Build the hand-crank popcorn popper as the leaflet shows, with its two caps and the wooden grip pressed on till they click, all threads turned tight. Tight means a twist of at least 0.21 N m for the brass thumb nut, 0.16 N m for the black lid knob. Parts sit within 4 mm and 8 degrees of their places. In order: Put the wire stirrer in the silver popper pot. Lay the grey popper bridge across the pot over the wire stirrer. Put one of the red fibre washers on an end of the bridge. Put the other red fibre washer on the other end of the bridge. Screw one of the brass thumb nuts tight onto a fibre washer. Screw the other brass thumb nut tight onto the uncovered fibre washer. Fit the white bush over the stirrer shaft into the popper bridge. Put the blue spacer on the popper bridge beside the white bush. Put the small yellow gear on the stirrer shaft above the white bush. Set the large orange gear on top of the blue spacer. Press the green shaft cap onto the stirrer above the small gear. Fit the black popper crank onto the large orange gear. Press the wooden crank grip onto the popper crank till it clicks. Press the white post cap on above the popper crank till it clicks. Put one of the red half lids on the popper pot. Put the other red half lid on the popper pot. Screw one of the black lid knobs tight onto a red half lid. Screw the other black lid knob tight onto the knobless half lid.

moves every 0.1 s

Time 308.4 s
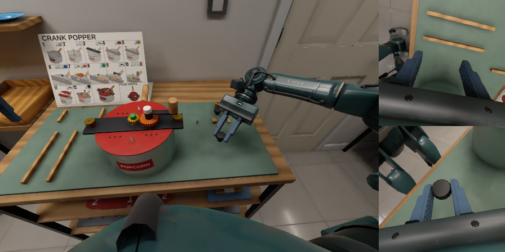C545 R528597329445555437424498565028e606552308 L393574317500600500494500600060e374518244 E487546

R500537501501500500500
R500531501
R500524500e495507502
R500517500e497504501
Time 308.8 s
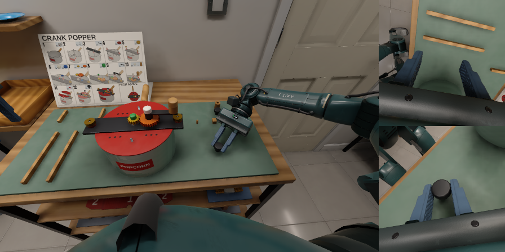C545 R528610329445555438424498565028e604558309 L393574317500600500494500600060e374518244 E487546

R500511500e498502501
hold
hold
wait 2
R500501500500500500518
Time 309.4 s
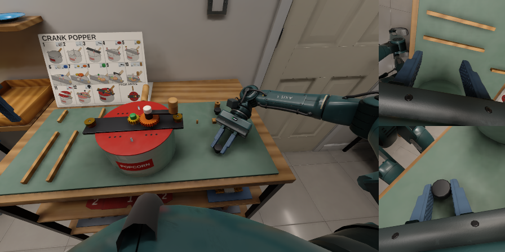C545 R528611329444555438424497565028e603558309 L393574317500600500494500600060e374518244 E487546

hold
hold
hold
hold
hold
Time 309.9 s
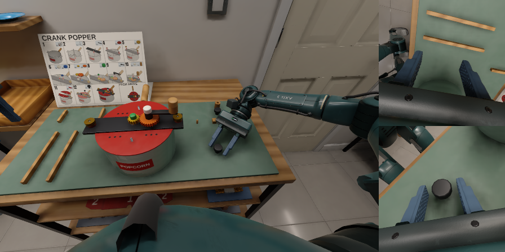C545 R528611329444555438424497565046e603558309 L393574317500600500494500600060e374518244 E487546

hold
hold
R500499500
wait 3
R501500501505500497500
